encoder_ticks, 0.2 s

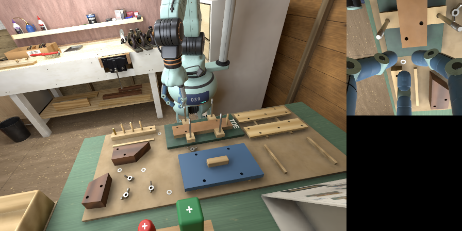R joints 23 11 113 4 49 10, 381 -161 170, 0 1 -100, 81 -59 0, 22, tips 0 -18 146, 16 9 146, -17 9 146. Torso joints 285. Base. Camera 917 -214 522, -79 5 -61, 14 98 -11
2311,2168,3338,2097,2610,2167,22,0,-18,146,16,9,146,-17,9,146,285,0,0,2048

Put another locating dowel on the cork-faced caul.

2386,2188,3316,2099,2613,2154,22,0,-18,146,17,9,147,-17,10,146,285,0,0,2048
